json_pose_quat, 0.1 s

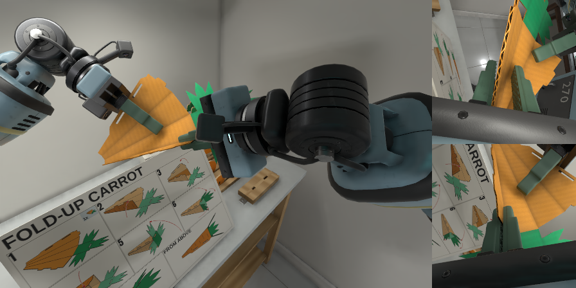R 467 58 1153, 46 74 -49, 44 29 85, 1. L 514 126 1150, -18 -78 -60, -80 -24 56, 21. Base. Camera 191 3 1351, 81 3 -59, 4 -100 0
{"right": {"position": [0.467, 0.058, 1.153], "rotation": [0.082, 0.327, 0.799, 0.498], "gripper": 0.001}, "left": {"position": [0.514, 0.126, 1.150], "rotation": [0.430, 0.776, -0.442, 0.128], "gripper": 0.021}, "base": [0.000, 0.000, 0.000]}

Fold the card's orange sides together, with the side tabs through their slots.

{"right": {"position": [0.466, 0.059, 1.154], "rotation": [0.081, 0.325, 0.799, 0.500], "gripper": 0.000}, "left": {"position": [0.515, 0.127, 1.149], "gripper": 0.011}}
